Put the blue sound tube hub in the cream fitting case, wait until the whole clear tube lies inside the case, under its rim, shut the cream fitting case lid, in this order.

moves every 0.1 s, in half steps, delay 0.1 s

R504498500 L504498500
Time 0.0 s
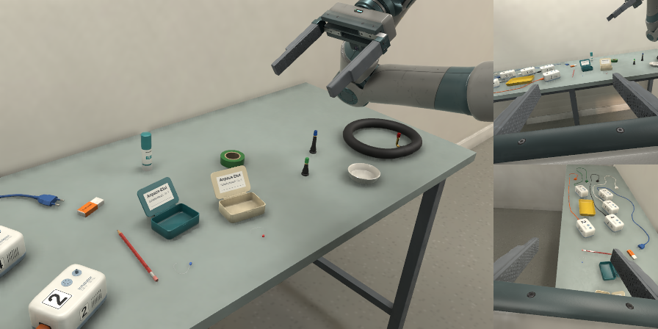C531 R529585468435551444437505578128e574616559 L581614324435507576576498565128e681651322

R502498498
R499500494500498500500
R491504485502494498500
R482512474504488496500e501482508
R473522461507484495500e501470510
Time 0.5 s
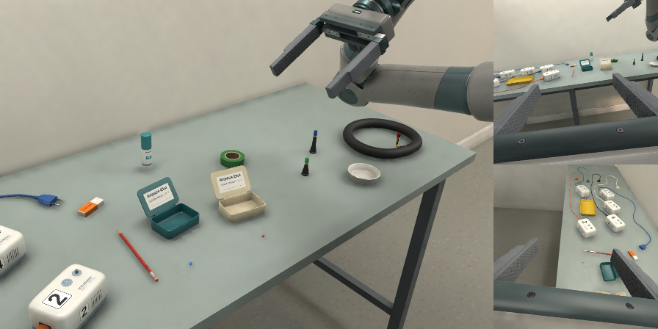C531 R528585467436552443436506577128e574616558 L581614324435507576576498565128e681651322

R462532450507480493500e501464512
R453542442507476491500e499458514
R441556437507476491500e495454510
R431572436507476491500e491450505
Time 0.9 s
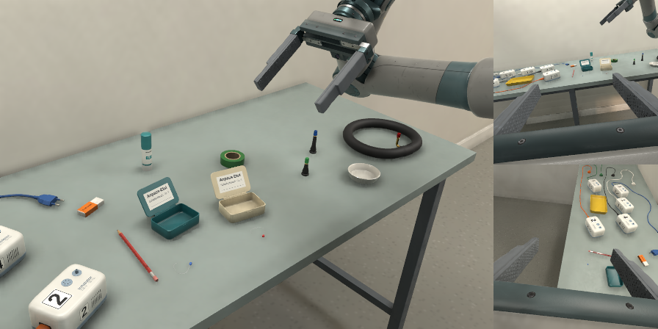C531 R522590459445557439429506570128e574611560 L581614324435507576576498565128e681651322

R423588439507478491500e490448505
R419604445507480493500e486448499
R414618454507482495500e484450497
R413628464508486497500e481450492
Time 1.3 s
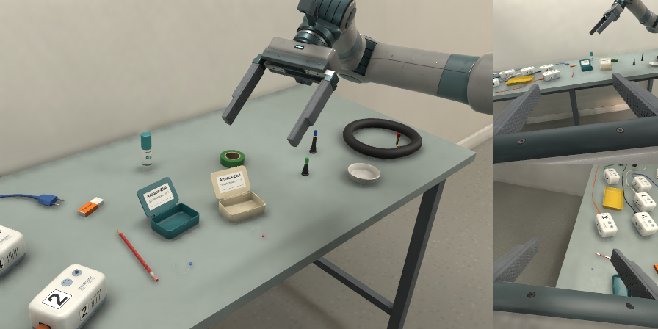C531 R510604450456562435421507561128e572603561 L581614324435507576576498565128e681652322

R414634476508488499500e479456488
R419636489508492501500e477462484
R428630500510494503500e477464484
R437620510510496505500
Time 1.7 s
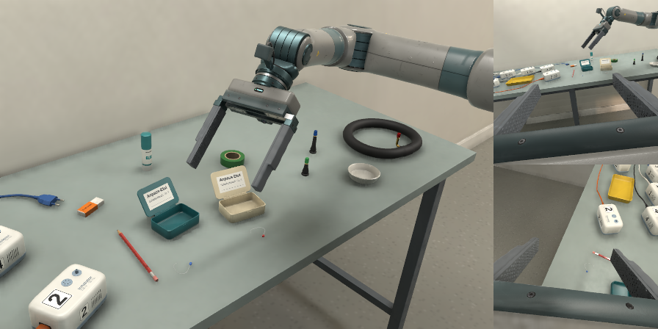C531 R496624446461566435417506556128e569596559 L581614324435507575576498565128e681651322

R448604515510498505500
R460584517508498505500
R473560514506500505500
R483536511
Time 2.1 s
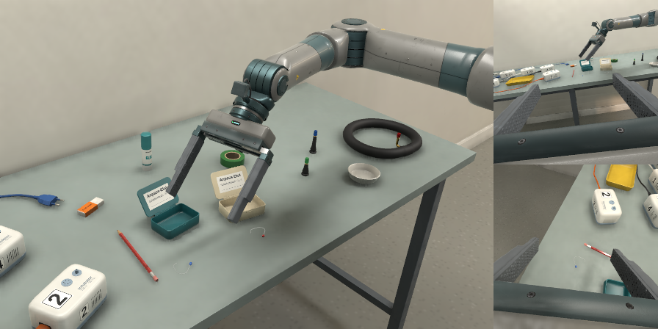C531 R488641448461568438416502554128e567592557 L581614324435507576576498565128e681652322

R493518505
hold
hold
hold
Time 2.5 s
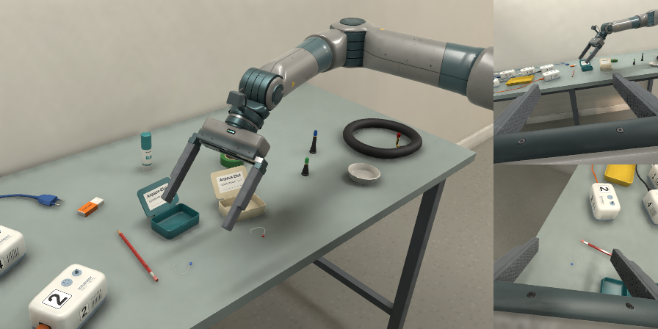C531 R486644449460568438416500554128e566592557 L581614324435507576576498565128e681652322

L502498500
hold
hold
hold
R504494500
R506494501
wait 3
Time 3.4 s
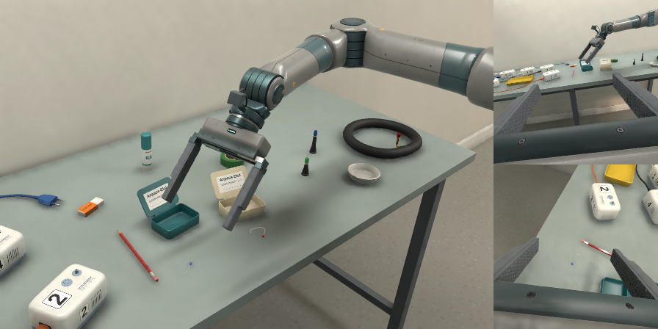C531 R487644449460568439416500555128e566592557 L581614324435507576576498565128e681651322

R502520502500494502460
R502546502498488502460
R500578500498482502460
R496592496498480502460
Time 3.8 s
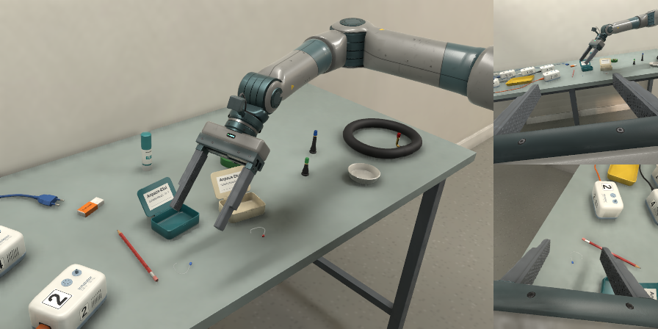C531 R487648449462568437414500551080e566592557 L581614324435507576576498565128e681651322

R493588491498486502460
R491572487498492502468e463468461
R493544489500498502500e471472469
Re480480478
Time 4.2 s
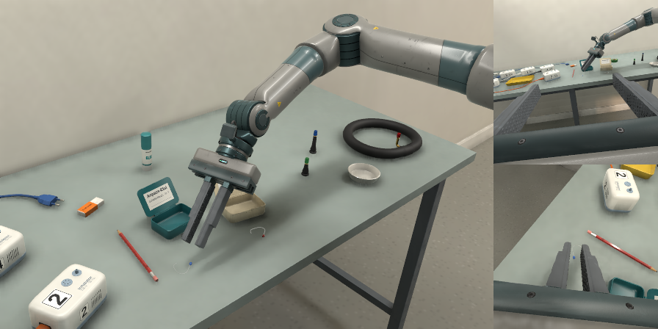C531 R485661447467567433411500545018e563590553 L581614324435507576576498565128e681651322

hold
R504500500
hold
hold
R503512494
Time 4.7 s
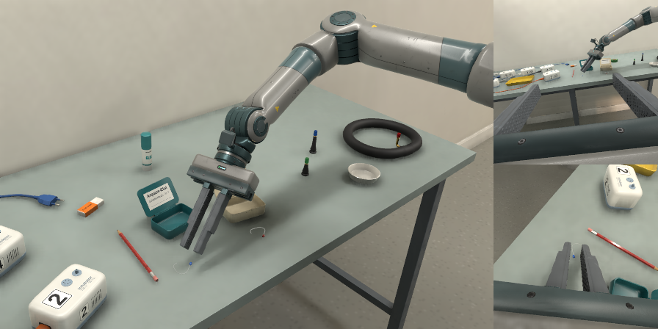C531 R485663447466567434411500545018e561588551 L581614324435507576576498565128e681651322

R499526490
R499534490e475478468
R497530492e477478468
R499526494e479480468
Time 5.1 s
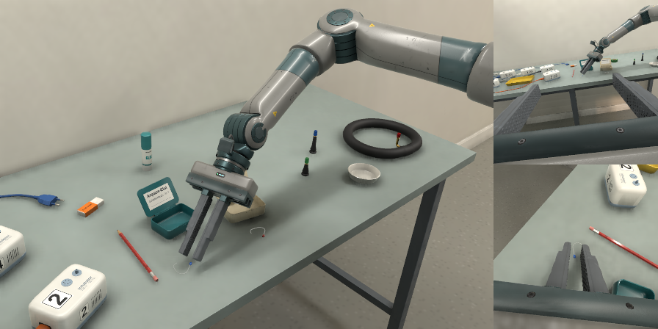C531 R484667445467567434411500545018e559586549 L581614324435507576576498565128e681651322

R501520494498502500500e480484472
hold
R504496498500500500500
hold
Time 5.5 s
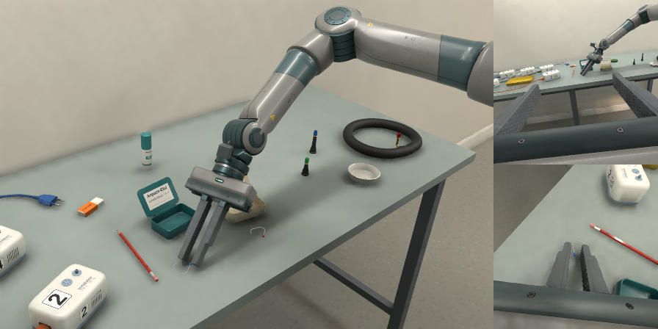C531 R484670445466567434411500545018e557584547 L581614324435507576576498565128e681651322

R504498498
R504496500
hold
R504496500500500500482
hold
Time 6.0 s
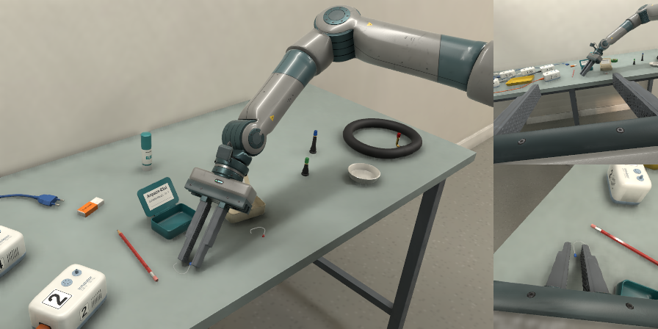C531 R484670445467567434410500545018e557584546 L581614324435507576576498565128e681651322

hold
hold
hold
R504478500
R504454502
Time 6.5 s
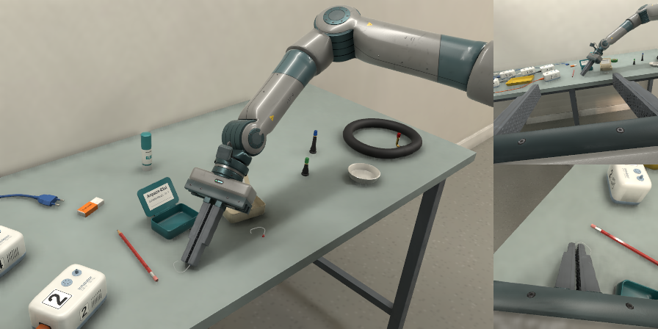C531 R484670445467567434410500545004e557584546 L581614324435507576576498565128e681651322

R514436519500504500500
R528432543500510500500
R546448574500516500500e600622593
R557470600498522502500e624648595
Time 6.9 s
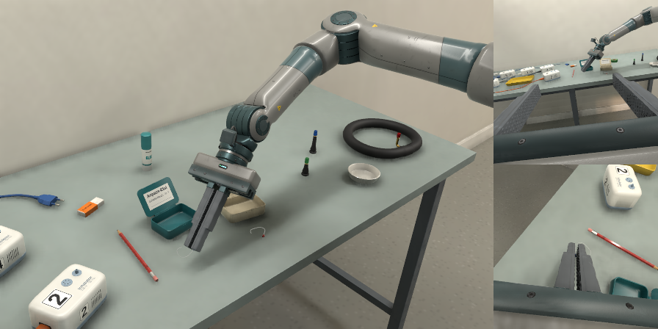C531 R486662448465567435412500547005e561588552 L581614324435507576576498565128e681651322

R562488614498526502500
R565500622500528502500
R567502626500530500500
R569502629500530500500e642602547
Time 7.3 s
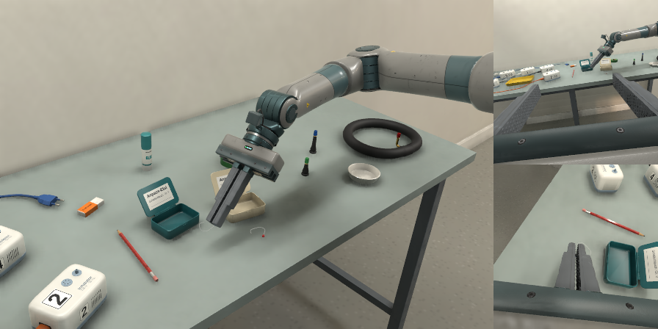C531 R495659465457566439419500558004e581610566 L581614324435507576576498565128e681651322

R565502622500528500500e637594534
R562502614500524500500e626578525
R552502595500520500500e605564513
R542502572500516500500e580560501
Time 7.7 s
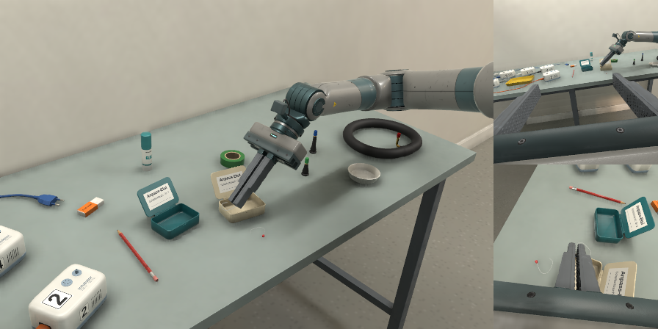C531 R505660484448566446428500569004e603625573 L581614324435507576576498565128e681651322

R528500547e551548492
hold
hold
hold
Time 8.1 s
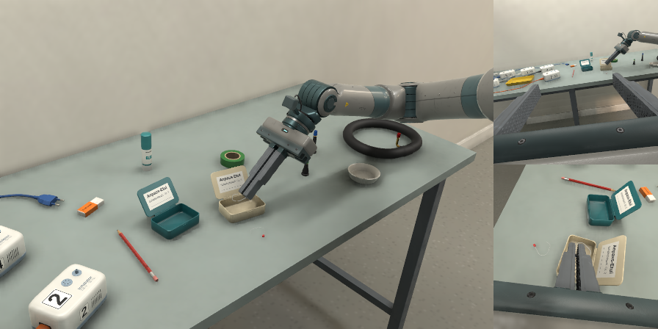C531 R509660491445566449432500573004e614634573 L581614324435507576576498565128e681651322

hold
R502508498
R500520496500500498500
R500530496
R500536498
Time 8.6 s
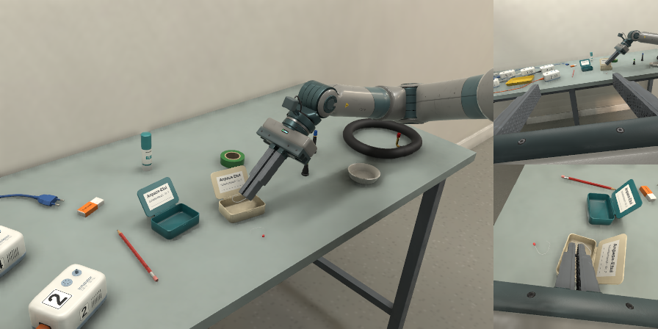C531 R509661491445566449432500573004e615634572 L581614324435507576576498565128e681651322

R502534500
R502530500
R502518500
hold
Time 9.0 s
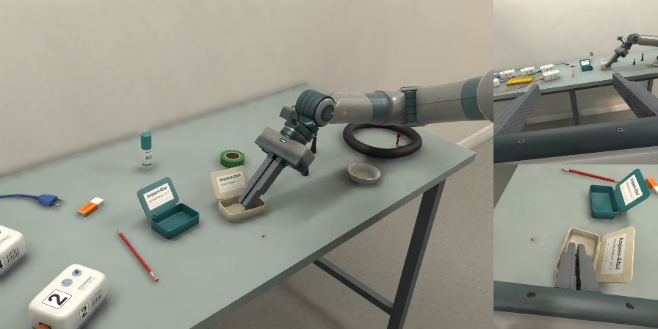C531 R509667491446567449432501573004e615636572 L581614324435507576576498565128e681651322

hold
hold
hold
R502498500500500500515
R502498500500500500506
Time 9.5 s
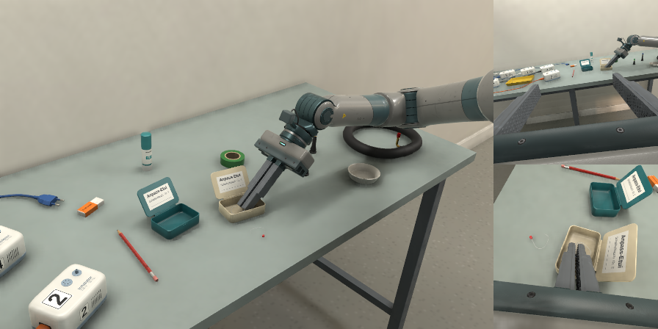C531 R508668491446567449432501573004e615637571 L581614324435507576576498565128e681651322

hold
hold
R502482500
R502458500
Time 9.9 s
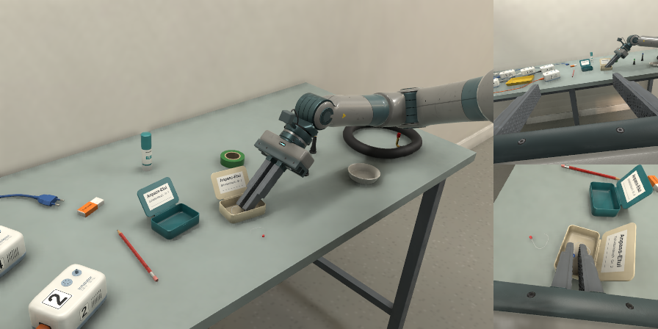C531 R508669491446567449432501573009e615637571 L581614324435507576576498565128e681651322

R500436504500502498500
R493422509497504494500
R486422517491510485504
R480424520486514475500e451456506
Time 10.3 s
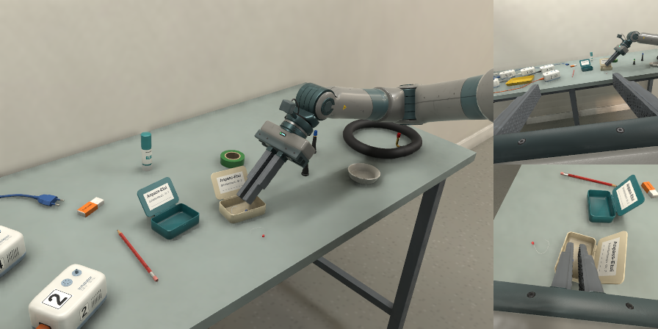C531 R508661491446567449433501574009e613634572 L581614324435507576576498565128e681651322

R478430522483518466512e444452503
R478434522481520464500e444452501
R482442520481518466514
R486452517484516473500
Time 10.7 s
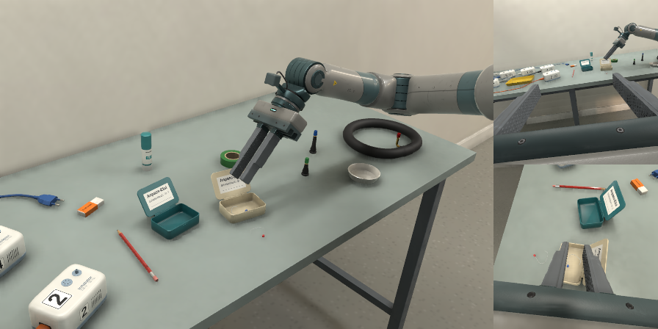C531 R505651495452571448440517578026e606628573 L581614324435507576576498565128e681651322

R491466511490510481500
hold
R500488502
hold
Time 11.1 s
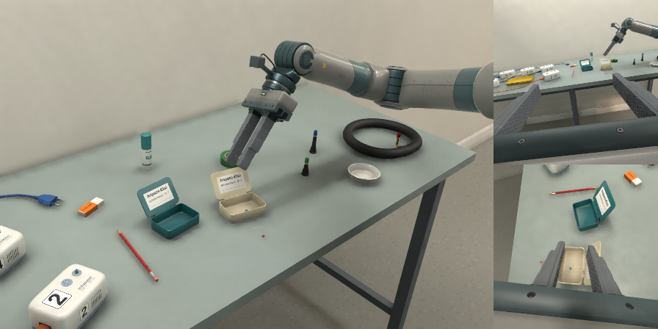C531 R502645497458573446449530580040e601624572 L581614324435507576576498565128e681651322

hold
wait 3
R502498500
R502500500
hold
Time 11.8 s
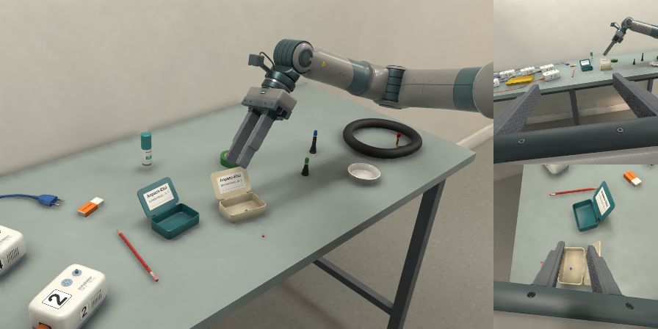C531 R502645497458573446449530580040e601624572 L581614324435507576576498565128e681651322

hold
hold
hold
R497500510492500495500
R490504521487502491500
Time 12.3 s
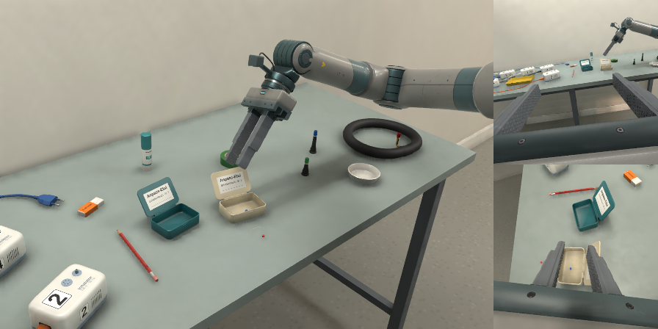C531 R502645497458573446449530580040e601624572 L581614324435507576576498565128e681651322

R481508534477502486500
R474512544471502483500
R474514548468500481500
R474516544468500481500
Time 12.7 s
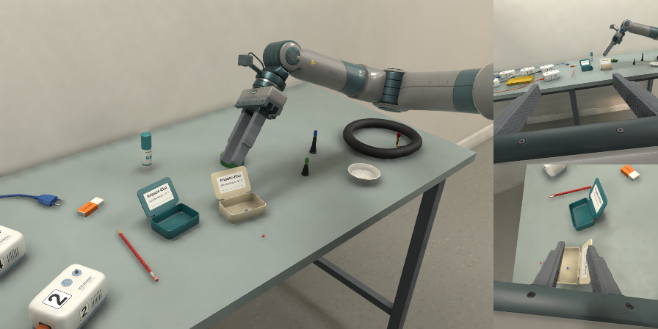C531 R499647502463569438452543577040e601625571 L581614324435507576576498565128e681651322

R485524529475500484500
R495532512483500488500
R507538495
R511536485
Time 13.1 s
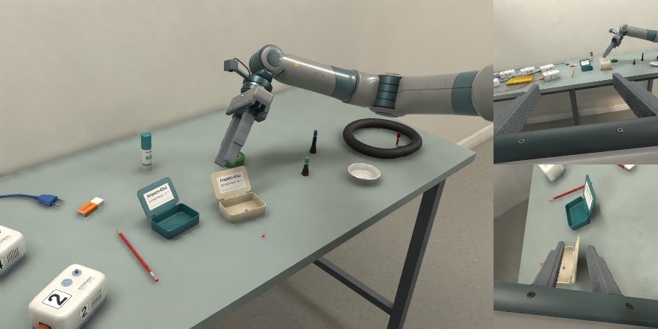C531 R496651506469563429456557570040e599628569 L581614324435507576576498565128e681651322

R511526485
hold
hold
hold
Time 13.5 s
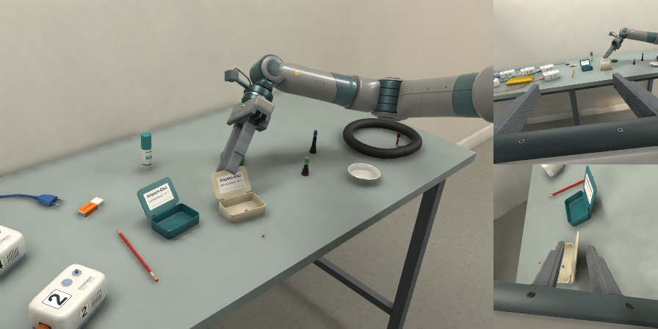C531 R498655504469563428457558569040e600630569 L581614324435507576576498565128e681651322

hold
R502498500500500500461
hold
hold
hold
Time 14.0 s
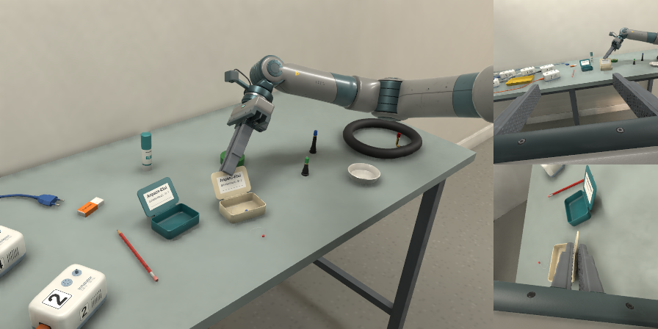C531 R498655504469563428457558569002e600631569 L581614324435507576576498565128e681651322

R504496500502500502500
R504494496507500507500
R507492495515500511500
R509490489525500516500
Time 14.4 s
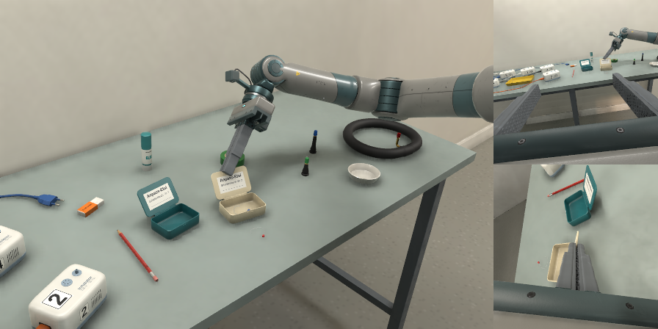C531 R498655504468564430456556570002e600630569 L581614324435507576576498565128e681651322

R511488487534500521500
R514488483538500523500
R514488483542500526500
R516490481542500526500
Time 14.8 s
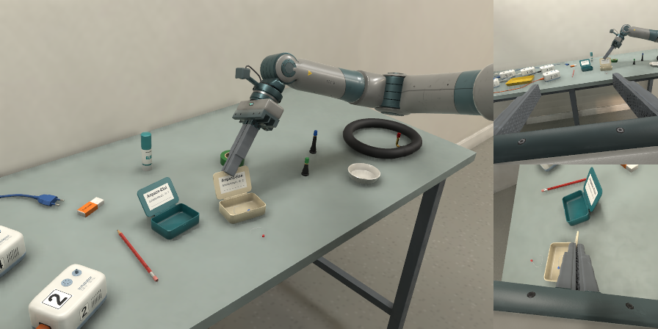C531 R499654502461571441451538579002e602628571 L581614324435507576576498565128e681651322

R516490481542500526500
R516492479542500526500e495484506
R516494479542498526500e490498497
R514496479542498526500e484498495
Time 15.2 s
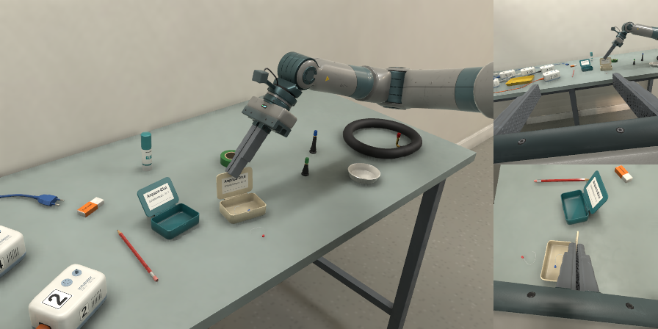C531 R501653499450576458448512585002e603624573 L581614324435507576576498565128e681651322

R514498479542500526500
R514498479542500526500
R514500479542500526500
R516502481542500524500
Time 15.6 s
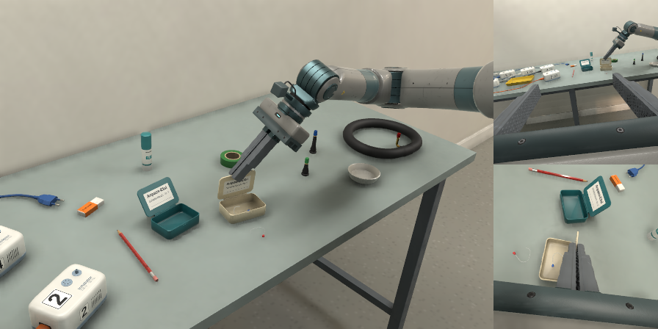C531 R503653496439575476448485584002e601624572 L581614324435507576576498565128e681651322

R516504481542500524500
R514504481540500524500
R514506481538500521500e447462487
R511504485532498519500e451462486
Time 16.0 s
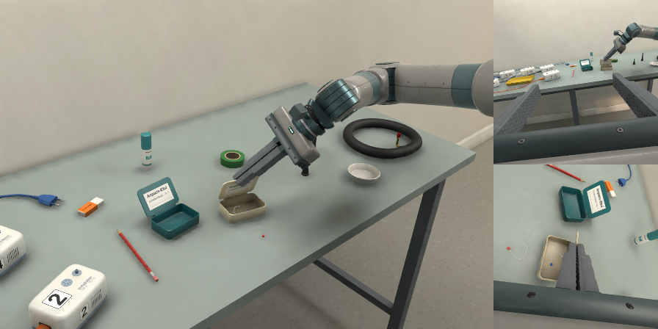C531 R505654493429570493452460578002e596621571 L581614324435507576576498565128e681651322

R509504489525498514538
R507502493
R504500496508500503500
hold
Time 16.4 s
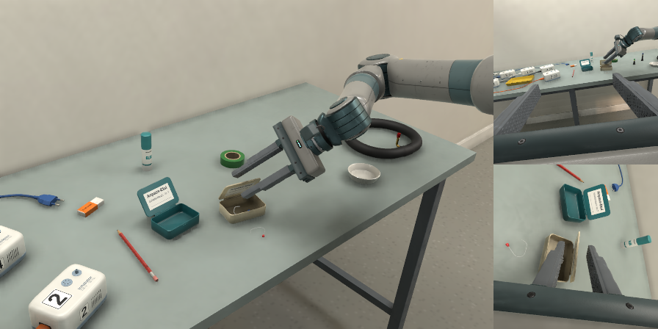C531 R506655492423564501456446572040e590616570 L581614324435507576576498565128e681651322

R504498496500500500500
R511504487492500495500
R518510478485500491500
R521514470475500486500
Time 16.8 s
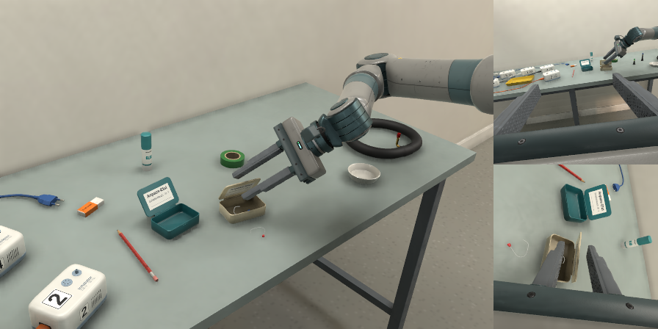C531 R506655491424565501455447572040e589616569 L581614324435507576576498565128e681651322

R521516470468500481500
R521518472466500479500e524524506
R518520474466500479500e526524506
R516522479472500481500e522520506
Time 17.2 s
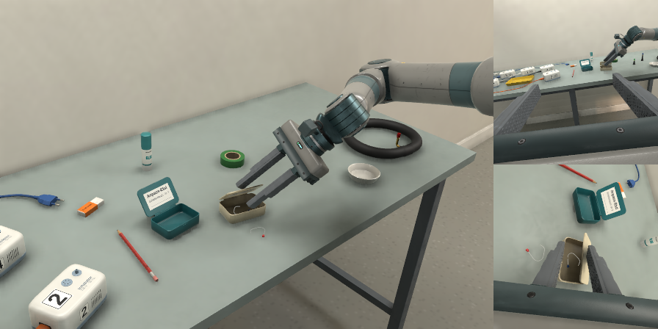C531 R509658486431571490451464579040e591619569 L581614324435507576576498565128e681651322

R514524483477500486500e518520502
R511528487485500491500e514516503
R509528491490500495500
R507522495494500497500
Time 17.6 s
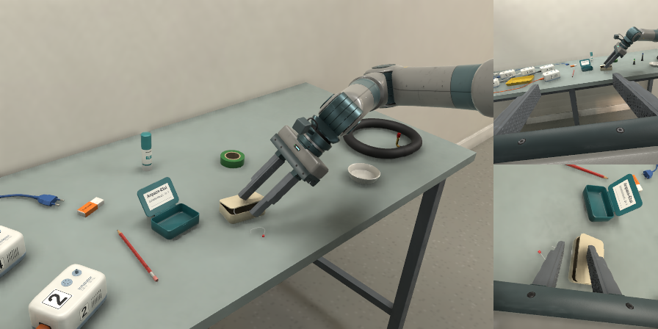C531 R511662484436575481449477583040e595622570 L581614324435507576576498565128e681651322

hold
hold
hold
hold
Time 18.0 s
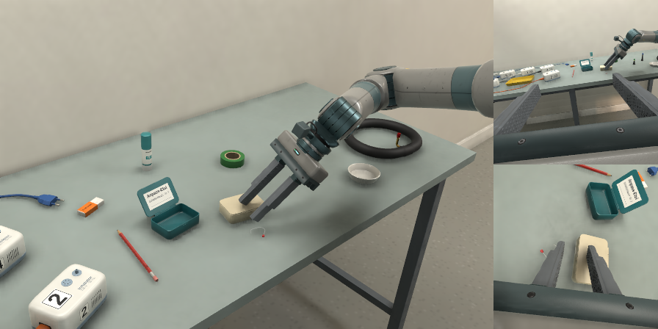C531 R511664483437575480449479583040e596623570 L581614324435507576576498565128e681651322

R504478500
R506454501500500500530
R516422503
R529404509500500500540e495480506
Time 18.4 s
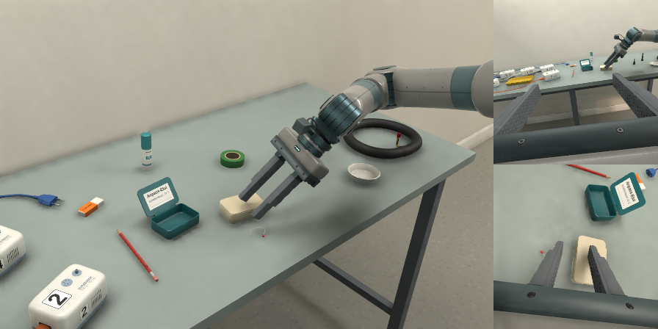C531 R511661483437575480449479583060e595623570 L581614324435507576576498565128e681651322

R539398512500500500527e499480508
R543402514500500500525
R537416511
R529434511
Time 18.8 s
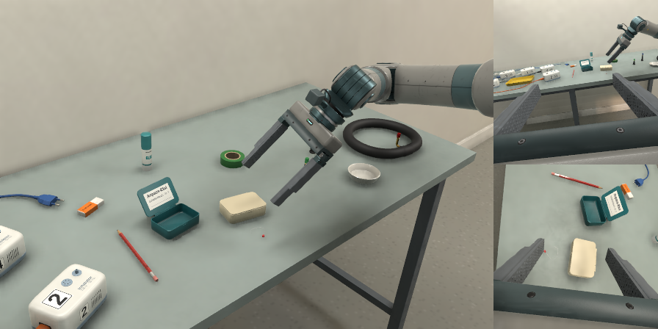C531 R516646485437575480449479583110e596621571 L581614324435507576576498565128e681651322

R520458506
hold
hold
hold
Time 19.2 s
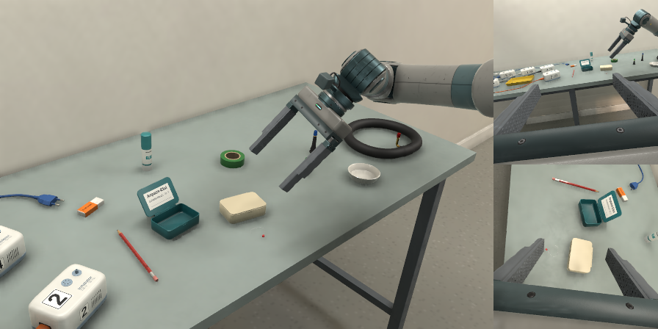C531 R519640486437575480449479583110e596620571 L581614324435507576576498565128e681651322

hold
hold
hold
hold
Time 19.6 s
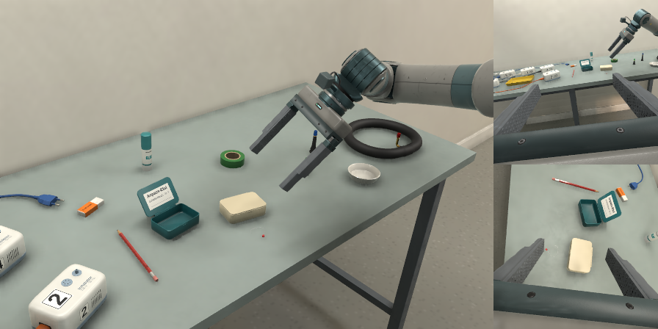C531 R519640486437575480449479583110e595620571 L581614324435507576576498565128e681651322

hold
hold
hold
hold
